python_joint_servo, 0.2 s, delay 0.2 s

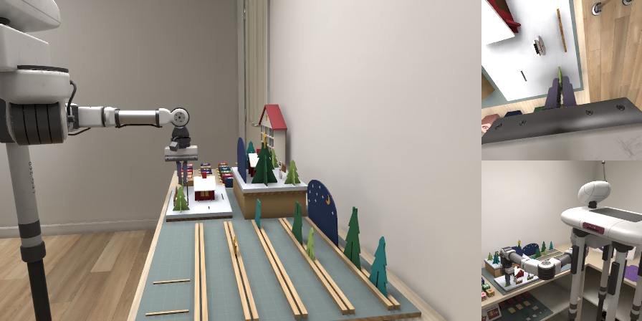R joints -108 89 92 107 92 89 91, 522 394 61, 0 0 -100, -100 0 0, 6. Torso joints 641. Base. Camera 571 -772 334, 13 98 -17, 99 -14 -1
arm.servo_j([-1.885, 1.547, 1.597, 1.867, 1.600, 1.552, 1.590])
arm.gripper.move(0.006)
torso.move(0.641)
base.move(0.000, 0.000, 0.000)

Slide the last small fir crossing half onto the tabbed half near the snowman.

arm.servo_j([-1.885, 1.546, 1.597, 1.867, 1.600, 1.550, 1.591])
arm.gripper.move(0.024)
